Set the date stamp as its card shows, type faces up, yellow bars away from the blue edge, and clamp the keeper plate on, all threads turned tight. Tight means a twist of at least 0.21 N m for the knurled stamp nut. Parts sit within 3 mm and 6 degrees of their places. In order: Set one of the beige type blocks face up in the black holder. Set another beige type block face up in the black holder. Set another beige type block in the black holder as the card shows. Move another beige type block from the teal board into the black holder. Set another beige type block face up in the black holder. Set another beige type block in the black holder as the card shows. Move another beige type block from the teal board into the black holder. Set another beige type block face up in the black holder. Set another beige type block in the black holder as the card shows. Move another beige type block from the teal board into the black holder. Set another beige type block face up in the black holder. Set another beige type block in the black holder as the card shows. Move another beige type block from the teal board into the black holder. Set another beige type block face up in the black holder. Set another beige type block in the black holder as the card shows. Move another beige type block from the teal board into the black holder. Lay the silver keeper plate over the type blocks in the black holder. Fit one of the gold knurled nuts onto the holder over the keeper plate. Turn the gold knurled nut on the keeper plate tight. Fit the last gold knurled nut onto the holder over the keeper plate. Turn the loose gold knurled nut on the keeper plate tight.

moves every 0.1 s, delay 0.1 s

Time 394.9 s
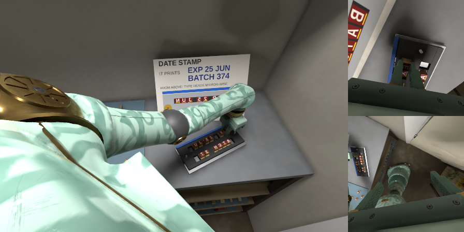C551 R613536256501600502570500428110e605490184 L556658357499600500546500411015e498592315 E546551

hold
hold
L499500500500500500512
hold
hold
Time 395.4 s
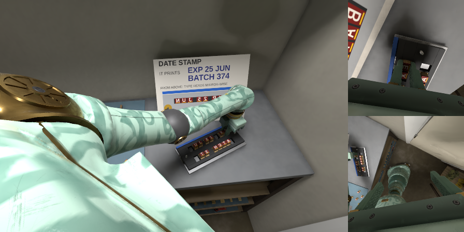C551 R613536256501600502570500428110e605490184 L557659357500600500546500411027e498592315 E546551

L500499500
L500497500
L498487499
L493477499500502500500
L472479497500507500500
L450487495500513500500
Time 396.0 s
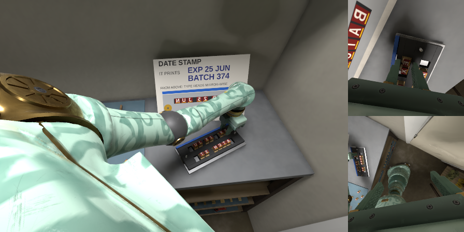C551 R613536256501600502570500428110e605490184 L555654356500600500545500411027e496594314 E546551

L436495493499516500500
L433498493499518500500
L433500493499518501500
L434501493499517501500
L434501493499517501500
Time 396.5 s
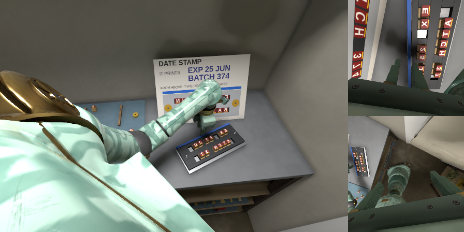C551 R613536256501600502570500428110e605490184 L529651354501600501522500403027e470608308 E546551

L433501493499518501500
L433500493499518501500
L433500493499518500500
L433500492499517500500
L434500492499517500500e444484480
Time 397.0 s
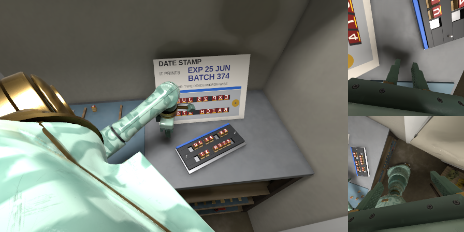C551 R613536256501600502570501428110e605490184 L494651350500600500491500400027e437608302 E546551

L434500493500517501500e450483476
L434501493500517501500e455481473
L435500493500517500500e460480471
L435500494499518500500e466480470
L434500493499518501500e472481470
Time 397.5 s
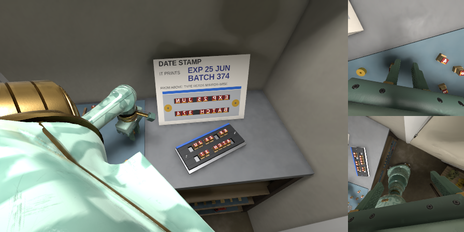C551 R613536256501600502570501428110e605490184 L456651346501600500458500409027e411599288 E546551

L434500493500517501500e477482470
L435500493500517500500e481484472
L435500493500517500500e485485475
L435500493500518501500e488486479
L436500493500518501500e490487483
